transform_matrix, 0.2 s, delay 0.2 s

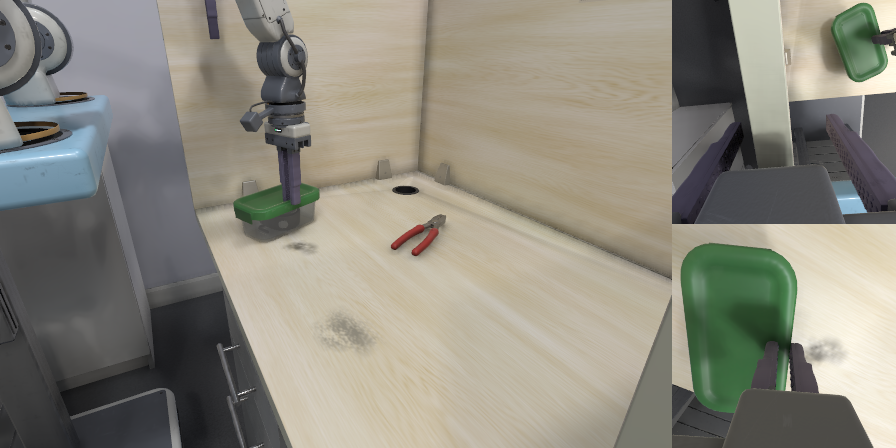R 644 -24 77, -1 1 -100, 38 -93 -1, 11. L 574 204 363, 0 0 -100, 0 -100 0, 80. Camera 419 -707 340, 38 83 -41, 90 -43 -2
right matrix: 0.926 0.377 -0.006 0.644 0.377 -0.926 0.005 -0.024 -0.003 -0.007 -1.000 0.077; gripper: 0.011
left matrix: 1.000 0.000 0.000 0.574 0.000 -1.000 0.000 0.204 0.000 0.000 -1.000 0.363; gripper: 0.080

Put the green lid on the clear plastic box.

right matrix: 0.926 0.377 0.002 0.644 0.377 -0.926 0.002 -0.024 0.003 -0.001 -1.000 0.077; gripper: 0.024
